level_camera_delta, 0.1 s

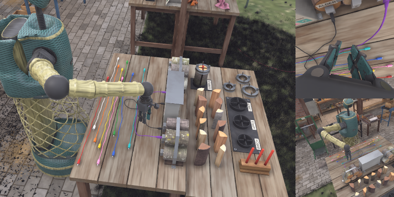R 36 1253 1185, 0 100 0, -59 0 -81, 30. Base. Camera 1405, 3 68 74, 100 -5 0

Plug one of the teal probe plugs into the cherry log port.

R465494476500530501500 B500500500
